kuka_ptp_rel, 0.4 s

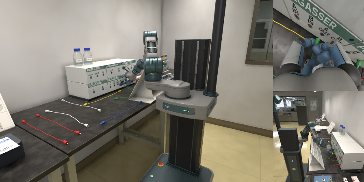R joints 85 59 41 107 -41 9 60, -160 -598 867, 16 -68 -72, -96 5 -26, 0, tips 0 -26 160, 5 0 151, 0 -12 139, 23 0 98. Torso joints 577. Base. Camera 1014 349 1250, -79 -54 -29, -56 83 -2

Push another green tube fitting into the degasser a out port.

PTP_REL {A1 -4.84, A2 1.45, A3 -2.75, A4 3.38, A5 6.49, A6 -6.70, A7 8.85}
